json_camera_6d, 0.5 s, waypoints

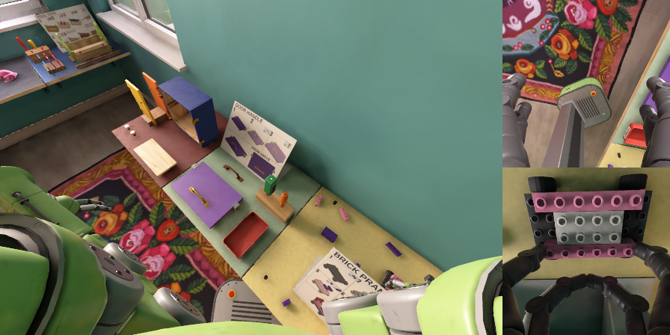R 559 500 754, -1 58 82, 72 57 -39, 88, tips 18 -48 146, 18 56 146, -18 5 139, -18 -5 140. L -531 185 634, 0 57 82, 51 -71 49, 126, tips 18 74 147, 18 -74 147, -18 -74 147, -18 74 147. Base. Camera 956, 0 -57 -82
{"right": {"position": [0.559, 0.500, 0.754], "rotation": [0.691, -0.585, 0.425, 0.723, 0.567, -0.394], "gripper": 0.088, "thumb": [0.018, -0.048, 0.146], "index": [0.018, 0.056, 0.146], "middle": [-0.018, 0.005, 0.139], "ring": [-0.018, -0.005, 0.140]}, "left": {"position": [-0.531, 0.185, 0.634], "rotation": [-0.862, -0.417, 0.289, 0.507, -0.710, 0.488], "gripper": 0.126, "thumb": [0.018, 0.074, 0.147], "index": [0.018, -0.074, 0.147], "middle": [-0.018, -0.074, 0.147], "ring": [-0.018, 0.074, 0.147]}, "base": [0.000, 0.000, 0.000]}

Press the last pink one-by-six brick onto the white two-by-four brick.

{"right": {"position": [0.559, 0.500, 0.753], "rotation": [0.691, -0.589, 0.419, 0.723, 0.570, -0.390], "gripper": 0.090, "thumb": [0.018, -0.050, 0.146], "index": [0.018, 0.057, 0.146], "middle": [-0.018, 0.006, 0.140], "ring": [-0.018, -0.006, 0.140]}, "left": {"position": [-0.529, 0.184, 0.634], "rotation": [-0.862, -0.418, 0.288, 0.507, -0.710, 0.489], "gripper": 0.126, "thumb": [0.018, 0.074, 0.147], "index": [0.018, -0.074, 0.147], "middle": [-0.018, -0.074, 0.147], "ring": [-0.018, 0.074, 0.147]}, "base": [0.000, 0.000, 0.000]}
